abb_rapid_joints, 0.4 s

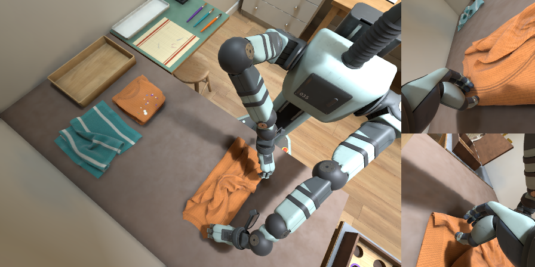R joints 120 14 45 129 19 26 -44, 382 12 830, 1 2 -100, 62 79 3, 33, tips 12 17 104, 18 62 106, 3 62 105, -11 63 102. L joints 83 -8 45 12 16 -47 -80, 678 4 795, 2 -3 -100, -51 86 -3, 19, tips 12 -24 104, 18 -56 105, 4 -56 105, -11 -56 102. Torso joints 664. Base. Camera 702 -131 1616, -33 -18 -93, -61 79 7
T_ROB_R: MoveAbsJ [120.3,14.4,45.0,128.9,18.9,26.5,-43.6], vmax, fine, tool0;
T_ROB_R: g_MoveTo 32.6;
T_ROB_R: Set_thumb [12.4,16.9,104.2];
T_ROB_R: Set_index [17.5,62.0,105.7];
T_ROB_R: Set_middle [3.2,62.1,105.3];
T_ROB_R: Set_ring [-10.6,62.7,102.4];
T_ROB_L: MoveAbsJ [83.0,-8.2,45.2,12.2,15.7,-47.1,-79.7], vmax, fine, tool0;
T_ROB_L: g_MoveTo 19.4;
T_ROB_L: Set_thumb [12.2,-23.6,104.0];
T_ROB_L: Set_index [18.1,-55.6,105.1];
T_ROB_L: Set_middle [3.6,-55.6,104.9];
T_ROB_L: Set_ring [-10.7,-56.3,102.0];
Set_torso [664.4];
Set_base [0.0,0.0,0.0];

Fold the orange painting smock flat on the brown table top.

T_ROB_R: MoveAbsJ [121.6,10.7,47.1,123.0,27.6,26.3,-27.1], vmax, fine, tool0;
T_ROB_R: g_MoveTo 41.2;
T_ROB_R: Set_thumb [12.4,13.4,105.2];
T_ROB_R: Set_index [17.6,65.7,105.7];
T_ROB_R: Set_middle [3.2,65.8,105.3];
T_ROB_R: Set_ring [-10.6,66.3,102.4];
T_ROB_L: MoveAbsJ [82.4,-8.2,43.6,12.0,13.5,-47.4,-77.5], vmax, fine, tool0;
T_ROB_L: g_MoveTo 22.0;
T_ROB_L: Set_thumb [13.2,-21.7,105.0];
T_ROB_L: Set_index [17.5,-55.4,105.2];
T_ROB_L: Set_middle [3.6,-55.8,105.0];
T_ROB_L: Set_ring [-10.7,-56.7,102.0];
Set_base [-0.1,-0.1,0.0];
